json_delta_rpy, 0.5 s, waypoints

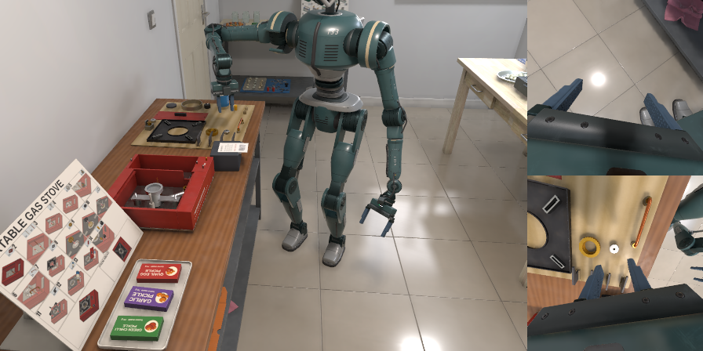R 355 -315 932, 0 0 -100, -77 63 0, 43. L 224 370 468, 51 -17 -84, -35 -94 -2, 110. Base. Camera 1650 717 1618, -71 -46 -53, -54 84 -1

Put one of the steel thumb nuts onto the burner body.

{"right": {"position": {"x": 1.8, "y": -3.1, "z": -108.4}, "rotation": {"roll": 0.0, "pitch": 0.2, "yaw": 5.2}}}
